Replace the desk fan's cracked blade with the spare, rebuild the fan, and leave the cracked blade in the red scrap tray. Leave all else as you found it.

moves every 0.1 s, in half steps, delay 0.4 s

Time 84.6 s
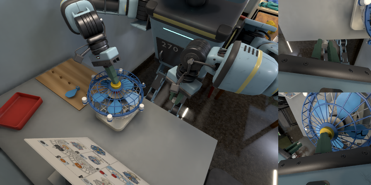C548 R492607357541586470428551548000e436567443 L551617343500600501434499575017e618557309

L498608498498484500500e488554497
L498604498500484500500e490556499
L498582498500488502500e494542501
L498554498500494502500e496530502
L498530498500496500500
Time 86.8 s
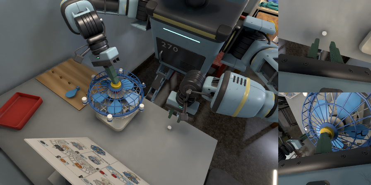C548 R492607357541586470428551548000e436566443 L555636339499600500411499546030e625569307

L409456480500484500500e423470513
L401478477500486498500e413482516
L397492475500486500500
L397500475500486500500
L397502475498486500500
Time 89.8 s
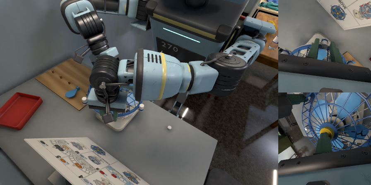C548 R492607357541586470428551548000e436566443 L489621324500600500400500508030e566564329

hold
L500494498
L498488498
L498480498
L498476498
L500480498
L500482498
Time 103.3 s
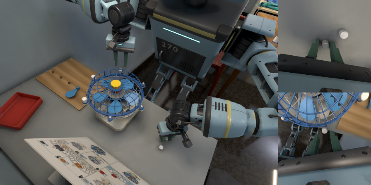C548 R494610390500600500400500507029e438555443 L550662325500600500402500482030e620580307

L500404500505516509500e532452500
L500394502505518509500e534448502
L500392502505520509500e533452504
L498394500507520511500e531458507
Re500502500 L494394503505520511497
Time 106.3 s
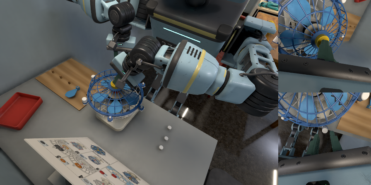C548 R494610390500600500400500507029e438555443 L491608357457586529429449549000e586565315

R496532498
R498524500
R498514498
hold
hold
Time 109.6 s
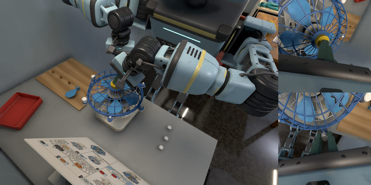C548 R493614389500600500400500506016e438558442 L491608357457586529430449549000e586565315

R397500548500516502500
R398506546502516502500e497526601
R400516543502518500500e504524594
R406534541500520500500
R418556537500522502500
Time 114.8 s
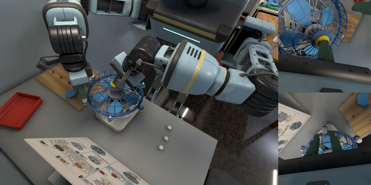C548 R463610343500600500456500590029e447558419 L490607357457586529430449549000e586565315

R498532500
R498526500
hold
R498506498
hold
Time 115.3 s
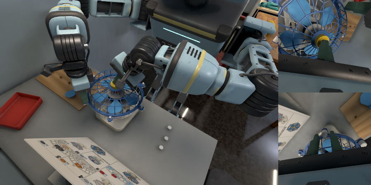C548 R463617343500600500456500590029e446562418 L490607357457586529430449549000e586565315

R498502498500500500470
hold
hold
hold
R498496498
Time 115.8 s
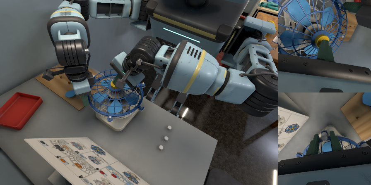C548 R463621343500600500456500590029e446563418 L490607357457586529430449549000e586565315

R498490498
R498482498
R498474498
R498466498
R498478500
R498488498
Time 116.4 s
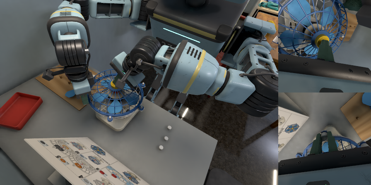C548 R463620343500600500456500590016e446563418 L491607357458586529430449549000e586565315

hold
R498502500
hold
hold
hold
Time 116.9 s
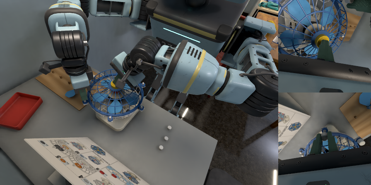C548 R463614343500600500456500590016e447561419 L491608357458586529430449549000e586565315

R494484501500502500500
R487468508500506500500
R461472532500510500500
R434490558500512500500e469494562
R419500569500514498500e466494574
R419502569500514498500e470500574
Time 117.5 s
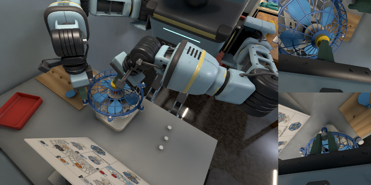C548 R463611344500600500457500590016e447560419 L491608357458586529430449549000e586565315

R419502569502512500500
R419502571502512500500
R417502572500514500500
R417506570500514500500
R421516569502514500500
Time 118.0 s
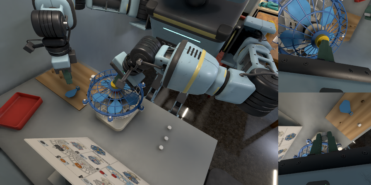C548 R445609360501600499468501595016e440558435 L491608357457586529430449549000e586565315

R425530567502516500500
R430552558500516502500e495516549
R441570549500516502500
R459588533500516500500
R476602519500516500500
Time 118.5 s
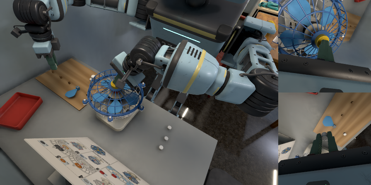C548 R424611379501600500480500598016e435562453 L491607357458586529430449549000e586565315

R489606507500516500500
R494606503500514500500
R498606500500512500500
R498600498500512500500
R498576498500508500500e500520484
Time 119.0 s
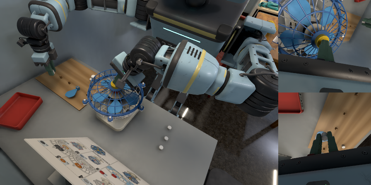C548 R413633389500600500495500600016e434569463 L491608357458586529430449549000e586565315

R498550498500504500500
R498526498
R500516500500502500513
hold
hold
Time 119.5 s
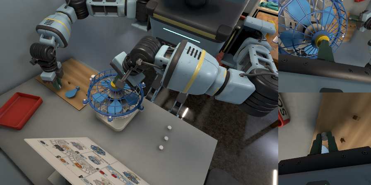C548 R413657389500600500505500600016e434578459 L491608357458586529430449549000e586565315

hold
R498502498
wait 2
R498480498500502500500
R498452498500506500500
R498422498500512500500
R498404500500514500500
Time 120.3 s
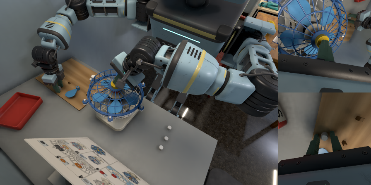C548 R413660389500600500507500600029e434579459 L491608357458586529430449549000e586565315

R500392498500516500500
R504392498500518498500e501460508
R513394494500518498500e500456504
R529400491500518500500e502464500
R553414484502520500500e503470494
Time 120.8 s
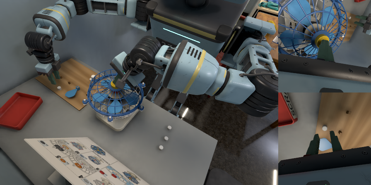C548 R413641389500600500515500599029e434574462 L491608357458586529430449549000e586565315

R574430478500522500500
R591454472500520500500
R601474471500520498500
R603492468500518498500
R605500468500516498500e504486463
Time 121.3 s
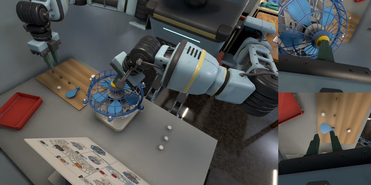C548 R422614387500600500533500594029e435564463 L491607357458586529430449549000e586565315

R605502468500516498500e507482453
R599502471500516498500e509482451
R576508477500512498500
R547514487500508500500
R519510494
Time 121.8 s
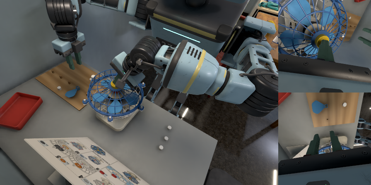C548 R450609379500600500548501588029e435560456 L491608357458586529430449549000e586565315

R502504498500502498500
hold
hold
R498516498
R500532498
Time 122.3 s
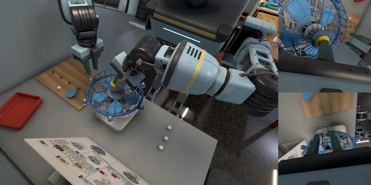C548 R465610375499600500555501583029e437557447 L491608357458586529430449549000e586565315

R498540500
R498538500
R498532498
R498524498
R498514498
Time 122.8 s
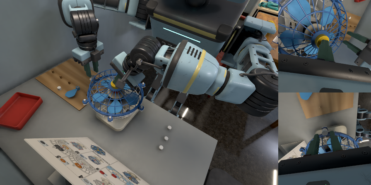C548 R465614375500600500556500583029e437559447 L491608357458586529430449549000e586565315

hold
hold
R498502498500500500470
hold
hold
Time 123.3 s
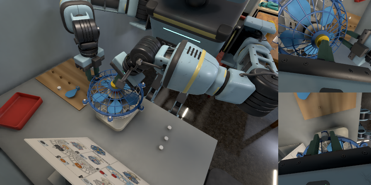C548 R465620375500600499556500583029e436562447 L491607357458586529430449549000e586565315

hold
R498500500
R498494500
R498486500
R498478498
R496470498
R496478498
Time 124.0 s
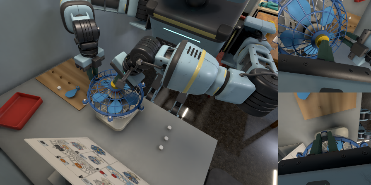C548 R465620375500600499556501583017e436562447 L491608357458586529430449549000e586565315

R498484498
R498490498
hold
hold
hold
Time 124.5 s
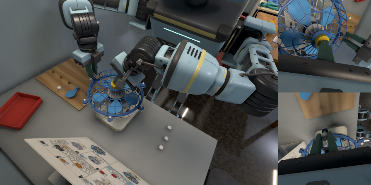C548 R465615375500600499556501583017e436560447 L491608357458586529430449549000e586565315

R498486500500506500500e502488502 L498522502497498490500
R493470507500514500500e503480508 L498518502494494485500
R469474530500522500500e498490534 L498512502491490477500
R446488554502530498500e491504567 L498506502491486473500
R433498570502534498500 L498498502488484469500
R432500572500534500500 L500490502487484469500
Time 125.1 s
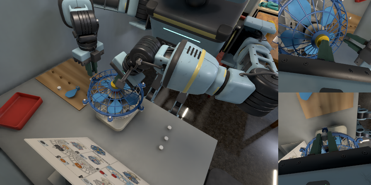C548 R465613375500600499557501582017e437559447 L491607357459587528428450549000e585564316

R437510569500534500500 L502484502485484472500
R443516563500536500500 L502480500485486474512
R452532554502536502500 L502486498487488477500
R460546543502534502500 L502492498490490483532
R469558532500534500500 L504496498493492489500
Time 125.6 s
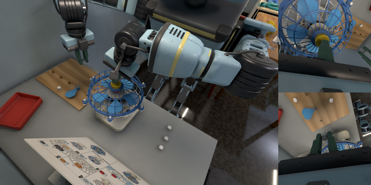C548 R452609389501600500577500564017e435560464 L490607358479597515414474544000e575556324

R477568525500534500500 L504498498495494491530
R486580516500534500500e500518516 L504500498495496492500
R491590509500534500500e501516506 L502500498495498494500
R496596504500534502500e498516498 L502500498
R500600502500534502500 Le500494502
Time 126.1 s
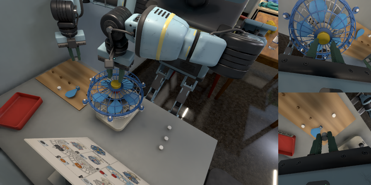C548 R440619403500600500594500535017e436567479 L491603357496600503407495536035e567550332

R500596500498534500500
R500590500498532500500
R500568500500522500500
R500542500500512500500
R500524500
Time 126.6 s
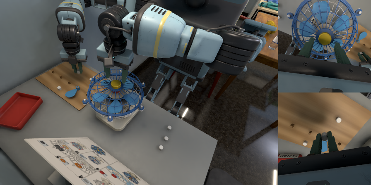C548 R438643405500600501600500503017e436572480 L492603357500600500406500534056e565549334

R500512500500502500513
R500506500
hold
hold
hold
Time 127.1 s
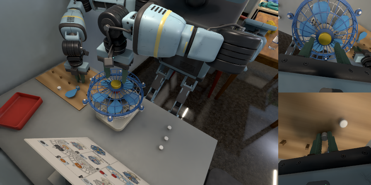C548 R438659405501600500599499485017e436576477 L492603357500600500406500534056e565549334

hold
hold
hold
R502498500
hold
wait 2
